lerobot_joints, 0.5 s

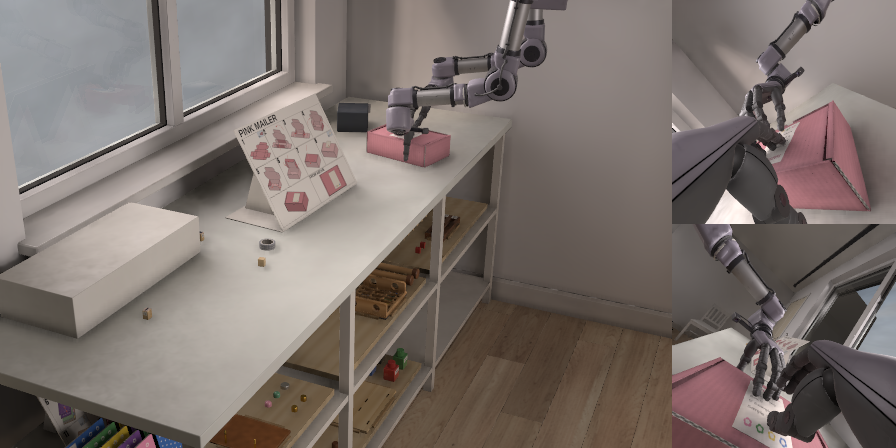R joints -11 -3 92 77 -63 -91, 369 -24 885, 26 59 -77, 37 67 64, 31, tips 15 24 125, 22 69 125, 5 70 125, -13 70 122, -33 71 109. L joints 1 0 80 61 -83 -95, 367 76 840, 1 -41 -91, -7 91 -41, 96, tips 15 13 123, 26 -106 124, 5 -108 124, -16 -107 121, -40 -102 103. Torso joints 706. Base. Camera -36 2840 1793, 21 -89 -41, -97 -23 1
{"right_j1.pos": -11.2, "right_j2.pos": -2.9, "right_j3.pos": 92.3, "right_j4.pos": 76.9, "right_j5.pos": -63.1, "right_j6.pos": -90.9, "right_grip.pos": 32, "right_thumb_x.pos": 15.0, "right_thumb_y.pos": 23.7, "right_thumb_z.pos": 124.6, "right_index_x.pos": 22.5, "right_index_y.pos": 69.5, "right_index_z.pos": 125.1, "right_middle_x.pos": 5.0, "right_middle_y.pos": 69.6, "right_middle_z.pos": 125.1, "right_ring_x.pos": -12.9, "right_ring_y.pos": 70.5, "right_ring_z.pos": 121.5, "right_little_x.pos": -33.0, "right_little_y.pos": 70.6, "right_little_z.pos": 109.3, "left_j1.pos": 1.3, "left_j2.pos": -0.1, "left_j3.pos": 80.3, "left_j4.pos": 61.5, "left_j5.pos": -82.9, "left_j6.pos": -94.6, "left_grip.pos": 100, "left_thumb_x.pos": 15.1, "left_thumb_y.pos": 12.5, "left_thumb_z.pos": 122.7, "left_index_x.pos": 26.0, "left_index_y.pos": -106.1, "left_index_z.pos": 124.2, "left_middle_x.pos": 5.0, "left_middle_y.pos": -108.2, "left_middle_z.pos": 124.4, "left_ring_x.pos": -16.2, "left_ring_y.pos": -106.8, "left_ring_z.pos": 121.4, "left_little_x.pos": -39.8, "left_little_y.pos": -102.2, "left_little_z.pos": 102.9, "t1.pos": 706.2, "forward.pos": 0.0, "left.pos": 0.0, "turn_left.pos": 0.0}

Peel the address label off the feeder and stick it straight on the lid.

{"right_j1.pos": -12.3, "right_j2.pos": -2.7, "right_j3.pos": 95.4, "right_j4.pos": 76.1, "right_j5.pos": -63.6, "right_j6.pos": -88.7, "right_grip.pos": 39, "right_thumb_x.pos": 14.8, "right_thumb_y.pos": 19.1, "right_thumb_z.pos": 124.7, "right_index_x.pos": 22.5, "right_index_y.pos": 72.9, "right_index_z.pos": 125.1, "right_middle_x.pos": 5.0, "right_middle_y.pos": 73.1, "right_middle_z.pos": 125.1, "right_ring_x.pos": -12.9, "right_ring_y.pos": 72.7, "right_ring_z.pos": 121.5, "right_little_x.pos": -34.0, "right_little_y.pos": 73.8, "right_little_z.pos": 109.3, "left_j1.pos": -0.6, "left_j2.pos": -1.7, "left_j3.pos": 86.3, "left_j4.pos": 56.4, "left_j5.pos": -84.8, "left_j6.pos": -89.6, "left_grip.pos": 90, "left_thumb_x.pos": 15.1, "left_thumb_y.pos": 12.0, "left_thumb_z.pos": 123.3, "left_index_x.pos": 26.0, "left_index_y.pos": -105.1, "left_index_z.pos": 124.2, "left_middle_x.pos": 5.0, "left_middle_y.pos": -75.4, "left_middle_z.pos": 125.5, "left_ring_x.pos": -16.1, "left_ring_y.pos": -106.7, "left_ring_z.pos": 121.5, "left_little_x.pos": -39.7, "left_little_y.pos": -102.6, "left_little_z.pos": 103.5, "t1.pos": 705.5, "forward.pos": 0.0, "left.pos": 0.0, "turn_left.pos": 0.0}
